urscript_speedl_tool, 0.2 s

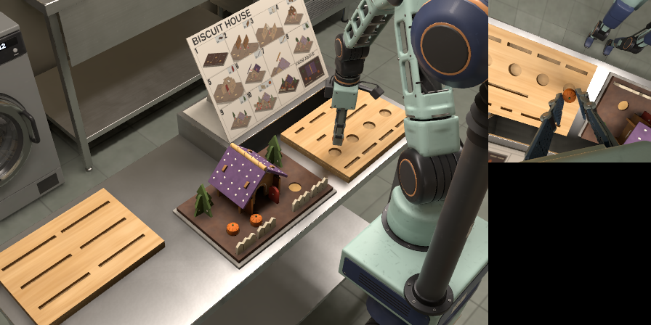R 255 1098 1234, 0 100 1, -16 1 -99, 31. Base. Camera 1196, 0 70 71, 100 0 0

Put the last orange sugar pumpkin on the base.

speedl(in_tool([-0.127, 0.188, 0.000, -0.01, 0.01, 0.05]), a=5)
rq_move(204)
set_base([0.000, 0.000, 0.00])
